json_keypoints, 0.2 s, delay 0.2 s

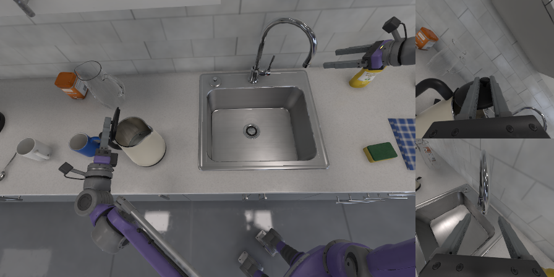R 441 -576 289, 77 2 -64, 2 -100 0, 64. L 811 92 274, 74 -67 1, -37 -41 83, 23. Camera 368 48 809, 31 -24 -92, -71 -70 -5
{"right": {"points": [348.4, -578.6, 365.3, 439.9, -534.4, 289.0, 441.7, -618.4, 288.6]}, "left": {"points": [721.5, 171.7, 273.0, 802.8, 82.9, 291.4, 818.8, 100.4, 255.9]}}

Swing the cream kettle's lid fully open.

{"right": {"points": [348.2, -578.9, 365.1, 439.8, -534.7, 288.7, 441.5, -618.7, 288.4]}, "left": {"points": [734.7, 183.6, 277.4, 825.2, 104.7, 287.5, 828.9, 109.1, 268.4]}}
